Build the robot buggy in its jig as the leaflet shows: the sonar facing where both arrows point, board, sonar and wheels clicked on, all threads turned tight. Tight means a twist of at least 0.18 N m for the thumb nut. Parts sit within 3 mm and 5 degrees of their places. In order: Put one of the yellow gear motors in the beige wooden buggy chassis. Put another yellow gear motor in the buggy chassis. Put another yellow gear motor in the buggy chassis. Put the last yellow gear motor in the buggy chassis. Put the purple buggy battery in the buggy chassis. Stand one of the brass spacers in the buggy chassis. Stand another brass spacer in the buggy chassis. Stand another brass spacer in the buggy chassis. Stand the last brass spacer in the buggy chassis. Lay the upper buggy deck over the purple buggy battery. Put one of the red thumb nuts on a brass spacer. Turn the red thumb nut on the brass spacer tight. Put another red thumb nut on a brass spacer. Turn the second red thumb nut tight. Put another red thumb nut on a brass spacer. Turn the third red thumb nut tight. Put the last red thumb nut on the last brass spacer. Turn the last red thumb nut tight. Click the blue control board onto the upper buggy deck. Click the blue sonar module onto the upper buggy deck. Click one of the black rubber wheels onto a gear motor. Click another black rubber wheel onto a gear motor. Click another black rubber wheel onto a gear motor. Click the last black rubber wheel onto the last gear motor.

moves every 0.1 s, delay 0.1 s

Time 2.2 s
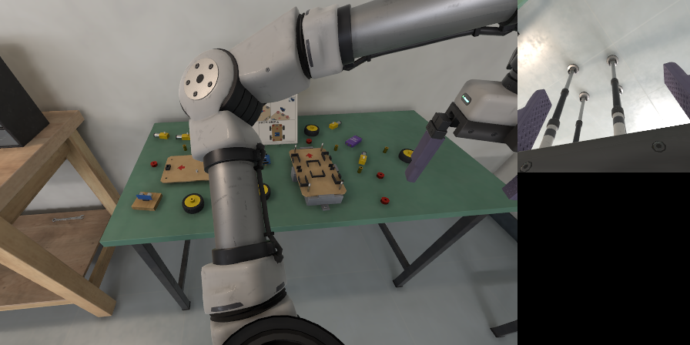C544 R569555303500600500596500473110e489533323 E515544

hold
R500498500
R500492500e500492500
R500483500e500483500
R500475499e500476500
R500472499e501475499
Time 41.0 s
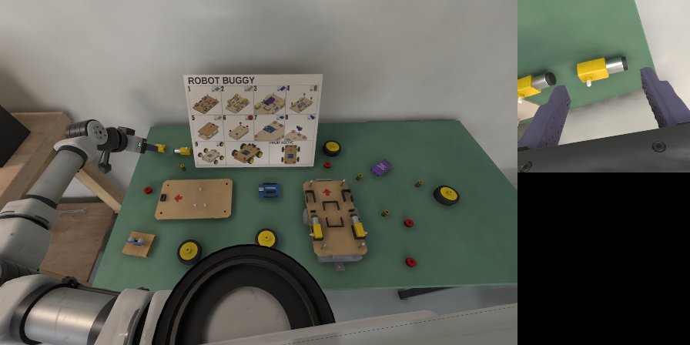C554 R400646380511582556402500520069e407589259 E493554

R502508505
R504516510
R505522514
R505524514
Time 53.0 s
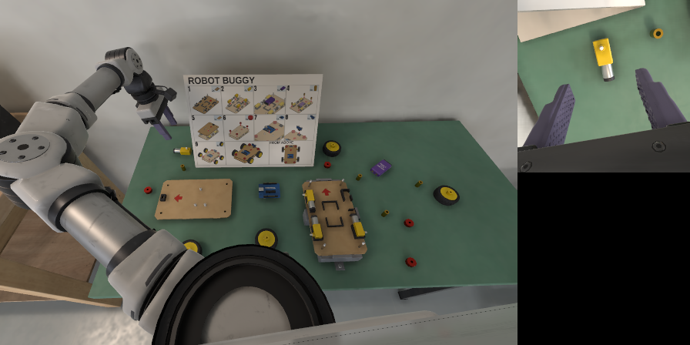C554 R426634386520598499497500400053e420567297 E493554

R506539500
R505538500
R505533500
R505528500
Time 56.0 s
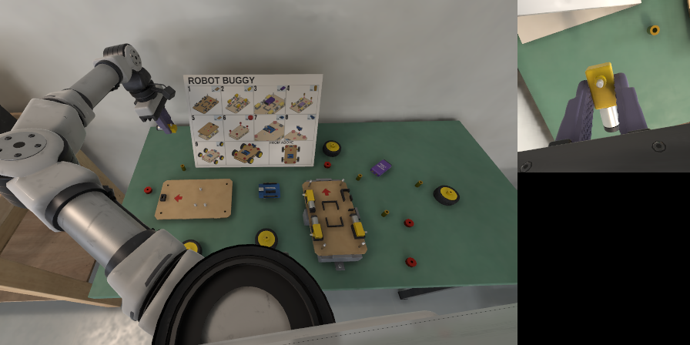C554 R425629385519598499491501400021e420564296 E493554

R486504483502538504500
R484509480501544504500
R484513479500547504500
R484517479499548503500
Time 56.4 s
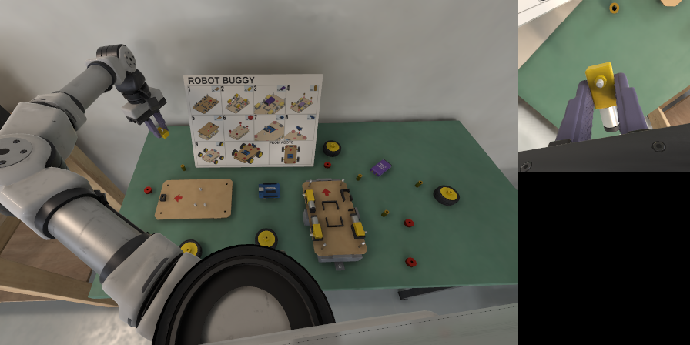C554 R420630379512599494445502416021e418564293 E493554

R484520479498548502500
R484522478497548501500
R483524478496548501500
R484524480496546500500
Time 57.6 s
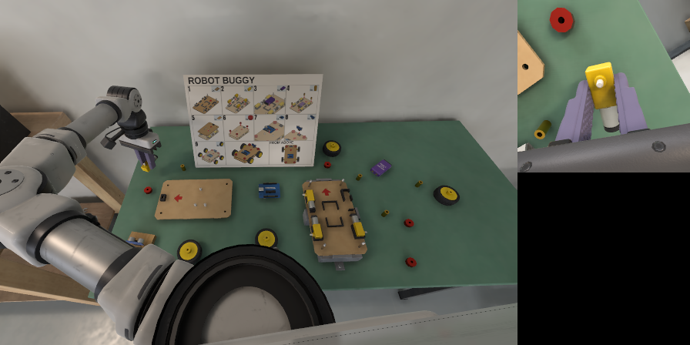C554 R407650362493598481406500533021e413571285 E493554

R500518500
R500516500
R500512500
R500506500
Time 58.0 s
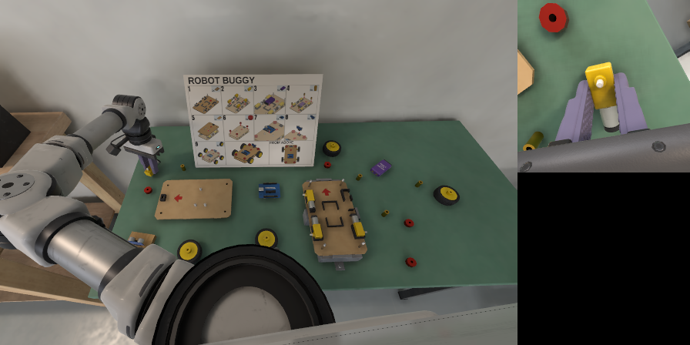C554 R407657362494598481405500533021e414575286 E493554

R500502500
hold
hold
R500500500500500500517
hold
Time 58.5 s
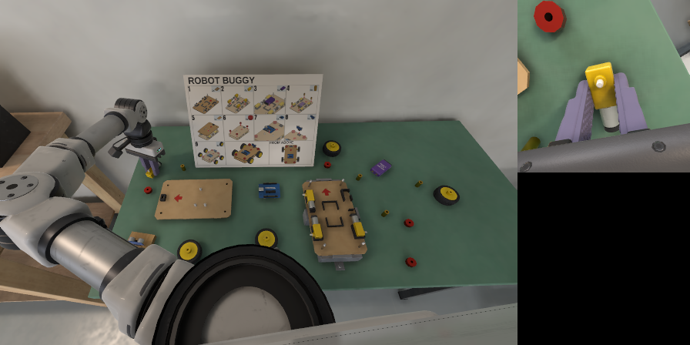C554 R407659362494598481405500533021e414576286 E493554

hold
hold
hold
hold
R500497500
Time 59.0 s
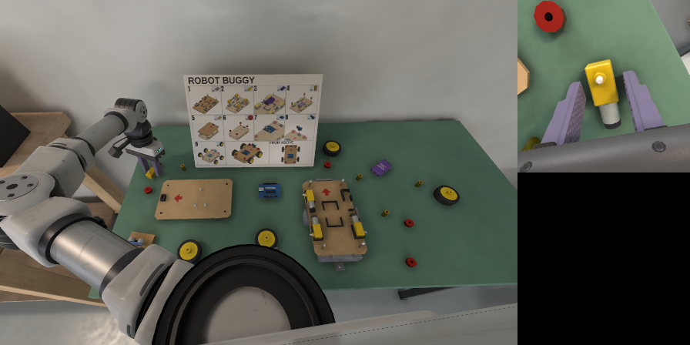C554 R407659362494598481405500533038e414576286 E493554

R500493500
R500486500500499501500
R501479500501496502500
R503478500504491505500
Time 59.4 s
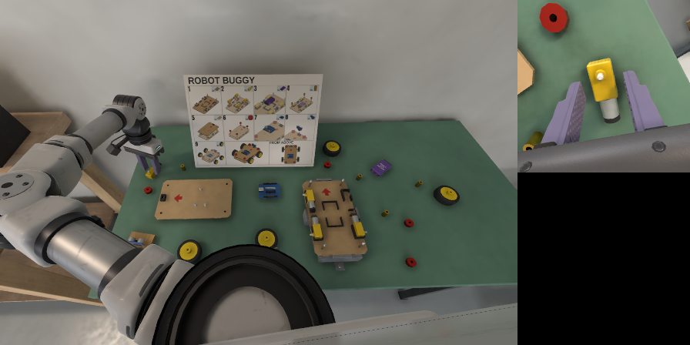C554 R407655362493598481405499532038e414574286 E493554

R505482499507484508500e496487489
R506488499510476512500e496488488
R508492499513469514500e496488487
R509493499516465515500e497486488
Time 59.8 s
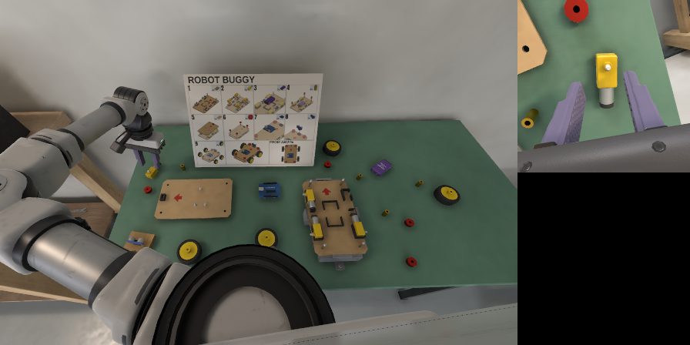C554 R409648362484598489401484506038e412568282 E493554

R510495498519463514500e497489488
R510496499521463513500e498492491
R510497499522464512500e498495492
R510498499524465511500e498499493
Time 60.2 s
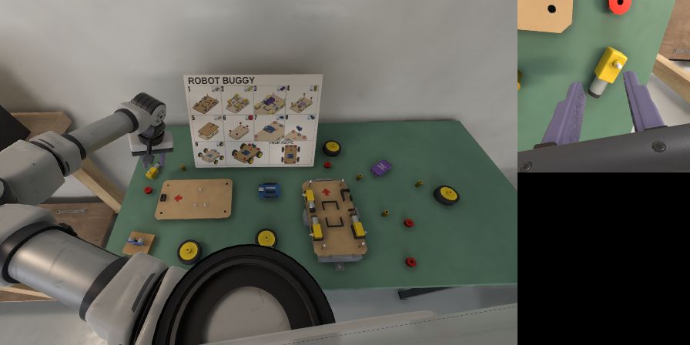C554 R412646362467594502416472453038e411564277 E493554

R510499499526466510500e497505493
R510500499525468507500e497509495
R509500499523472505500
R506500499519479504500
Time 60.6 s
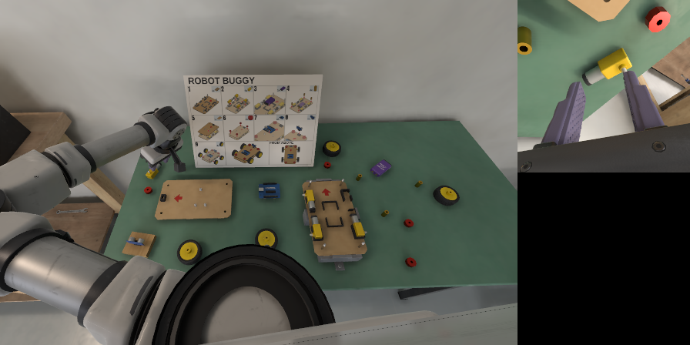C554 R416646361452587514450486414038e410566275 E493554

R504501499513486503500
R502500500508492502500
R502501500
hold
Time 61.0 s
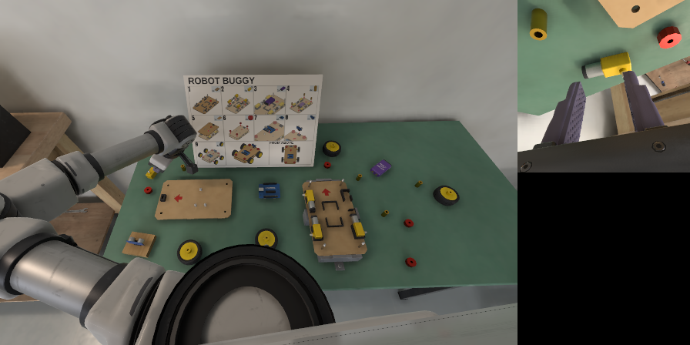C554 R418646361446582519467500406038e409569274 E493554

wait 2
R498502500500500500533
R496504501
R493509502
R491512503
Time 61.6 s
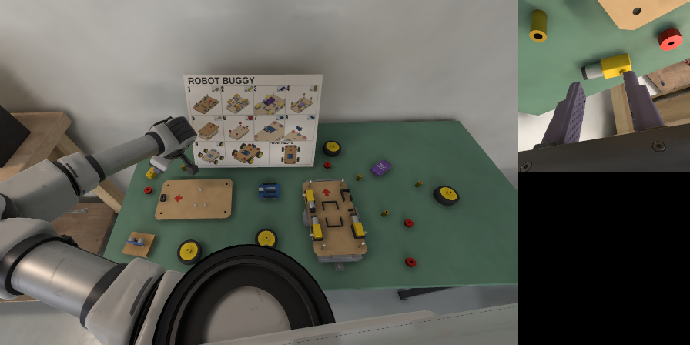C554 R417647361445582519467500406038e409570274 E493554

R490516503499499500500
R489517503
R488518503
R488517503
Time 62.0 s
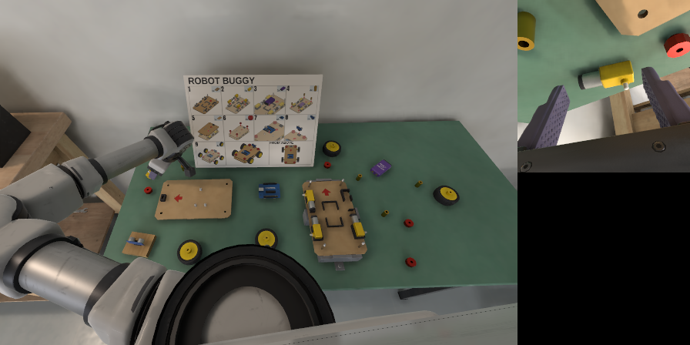C554 R413652362445582518468499405071e409573275 E493554

R490514503
R494509503
R497504502
hold
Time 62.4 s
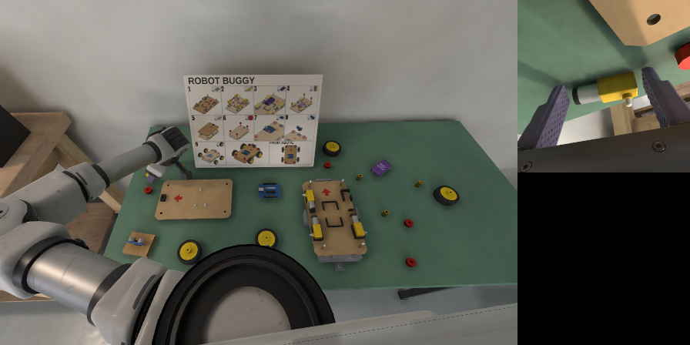C554 R409658363445582518468499405071e409576275 E493554

hold
R500500499501500500488
hold
hold
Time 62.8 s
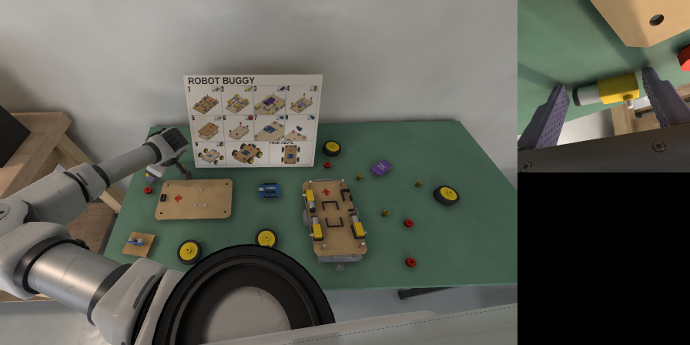C554 R409658363445582519468500405071e409577275 E493554

hold
R500499500
R500495500
R500489500
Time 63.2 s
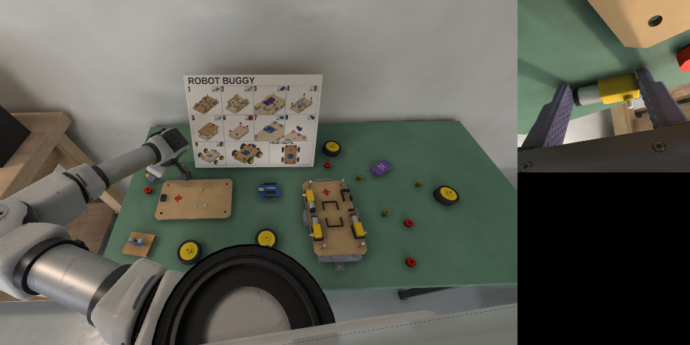C554 R409658363445582519468500405062e409577275 E493554

R502479500499501500500
R506472499498502500500
R516472497495506502500
R528477494491511504500
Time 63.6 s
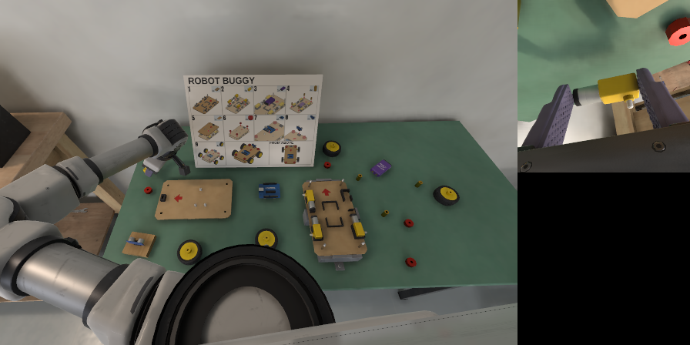C554 R411650363446582518466499406062e409572274 E493554

R543482492486517505500
R554485489482521506500
R560487487480524507500
R562488486479525507500e520477535
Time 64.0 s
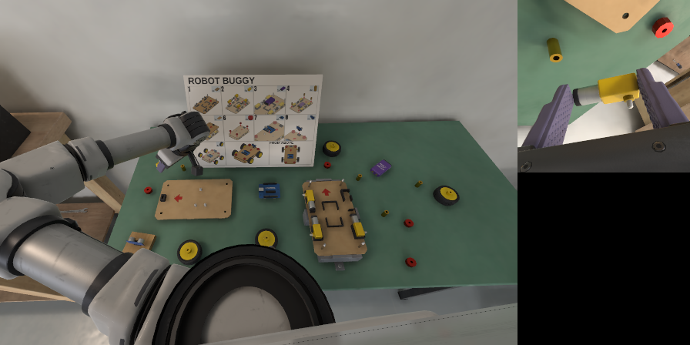C554 R429642359444581516445478420062e412564280 E493554

R563489487479525506500
R563490487479524506500
R563491487479524506500
R563492487478524506500
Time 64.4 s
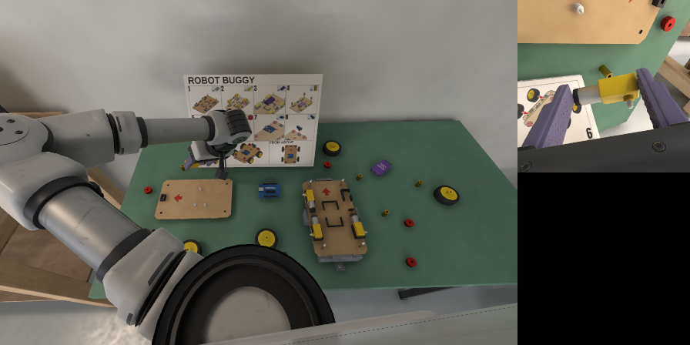C554 R453638354441580513426453452062e420556294 E493554

R563493487478524505500
R563494487478524505500
R563495486478524505500
R563496486478524505500e550494540
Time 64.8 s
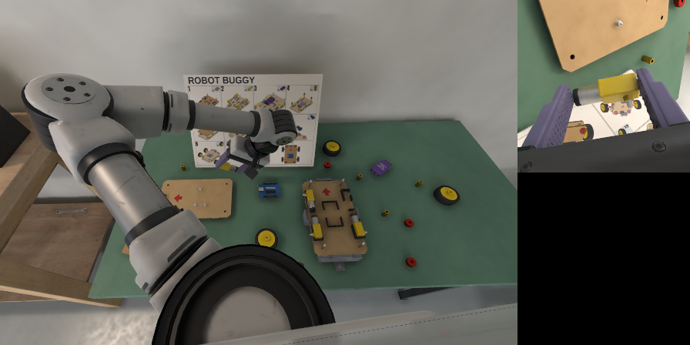C554 R478635349439579509421439495062e435553311 E493554

R563498487478523504500e556491537
R562498487478523504500
R563500487478523503500e557501529
R562501487477523503500e561498524
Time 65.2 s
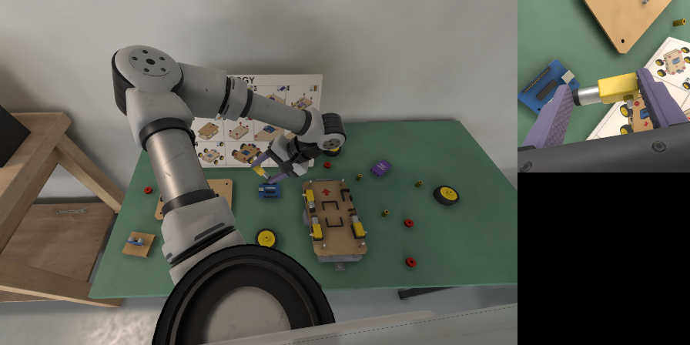C554 R503634343437577506431440539062e456552326 E493554

R562502487477523503500e563503521
R563502486477523503500e565502516
R563504486478523502500e565505511
R562505487478523502500e567501505
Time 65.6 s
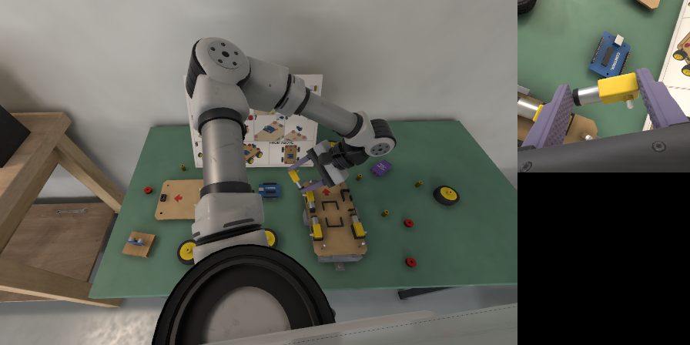C554 R528635338434575502452456576062e481553335 E493554

R562507487477523502500e564508502
R561507488477523502500e565507497
R556508488479521501500e557513495
R549506490482517500500e549509492
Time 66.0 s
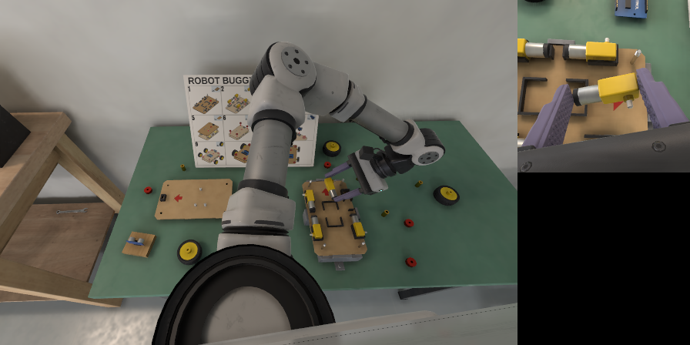C554 R553637333432574499481483597062e508555336 E493554

R535505492486512500500e536503491
R522503496492508500500e523500493
R510502498496504500500e511499496
Re503500499
